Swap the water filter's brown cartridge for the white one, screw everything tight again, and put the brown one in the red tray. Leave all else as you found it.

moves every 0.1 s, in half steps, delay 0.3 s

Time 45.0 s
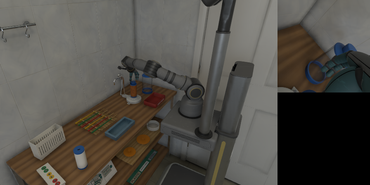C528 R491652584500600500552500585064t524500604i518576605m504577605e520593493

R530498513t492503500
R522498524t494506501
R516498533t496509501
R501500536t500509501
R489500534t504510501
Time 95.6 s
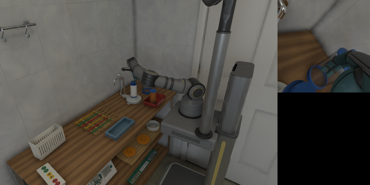C528 R493653583500600500531500595062t502502603i518576605m504577606e516604484

R491500534t512503502
R505500538t511507502e501506531
R520500537t506510501e500508525
R531500524t501512501
R536500512500500500500t496512501
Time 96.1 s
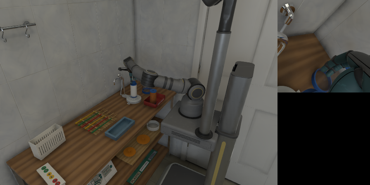C528 R488653586500600500531500595071t514493603i518576605m504577606e515606490

R538500498t494510501
R536500487t488508501
R528502476t485502501
R515502469t484495500
R497504465t486490499
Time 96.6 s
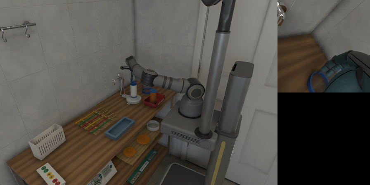C528 R493652590500600500532500595058t528506604i518576605m504577606e515606491

R483502468t490486499
R472502479t496485499
R469502490t501487500
R468500504t505490500
R472500515t508494500
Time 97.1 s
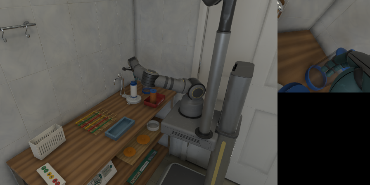C528 R496653584500600500531500595053t506511604i518576605m504577606e516604485

R480500527t509498501
R492500532t510502501
R505500534t509506501
R518500533t505509501
R528500526t500510501
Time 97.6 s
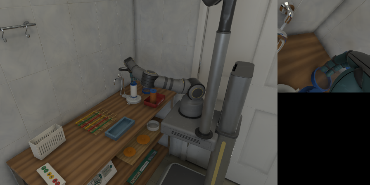C528 R489653584500600500531500595071t507493603i518576605m504577606e515606487

R535500515t496510501
R538500502t493509501
R538500490t487509501
R531500478t482506501e499496469
R521502468t480498500
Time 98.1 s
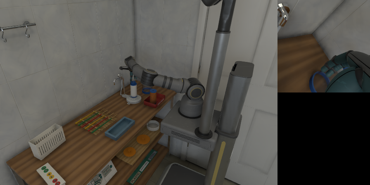C528 R491653590500600500532500595065t527499603i518576605m504577606e516605491

R501502465t484492499
R485502465t491492499i500496500m500496500
R466502459t496492499
R453500455500492500500t504496501i500498500m500498500
R460500465500456500500t509499501i500499500
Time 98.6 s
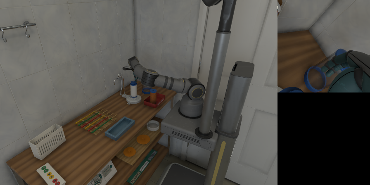C528 R496653586500600500532500595050t509513604i518576605m504577606e516604486

R481500483498416501500t509500501i500498500m500498500e527424478
R500500496498386501500
R504502500500378500500
R502502499502374499500
R500498500502374499500e593400606
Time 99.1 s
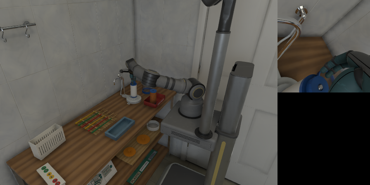C528 R489653578500600499508501600053t511507604i518573605m504574606e517599479

R498492501503372501500
R498492501501372502500t500503500i500497500m500497500
R498494501499372503500i500499500m500499499e520518594
R501498502498372501500t500508500i500495500m500497499
R503502501498372501500t500501500i500499500m500499500
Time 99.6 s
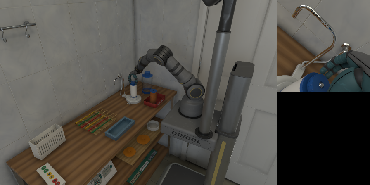C528 R489654578501600499423502564052t513507604i518571605m504572606e535574497

R504502500498372501500t500506500i500495500m500497500
R504502500497372499500t499500500i500499500m500498500
R506502499497382499500t500503500i500498500m500499500
R506502499497422499500t500508499i500495499m500497500
R504502498t501514498i500491499m500495500
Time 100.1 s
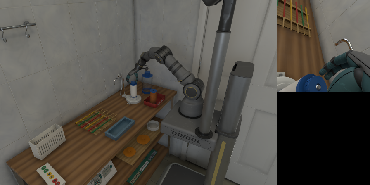C528 R488653578500600501404501471043t513512604i518567605m504569605e537582518

Rt500499500i500498500m500498500
Rm500495500
Rm500496500
Ri500501500m500495500
Rm500495500
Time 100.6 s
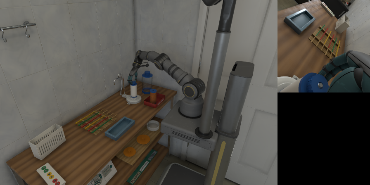C528 R489653578500600500433500426033t513517604i518561605m504564605e538596530

Rm500496500
R501500502502502499500t500502500i500499500m499500500
R501500502502512499500t500508499i500495499m500499499e493490488
R501500502500524500500t501511499i500493499m500498499
R500498500500538500500m500497499
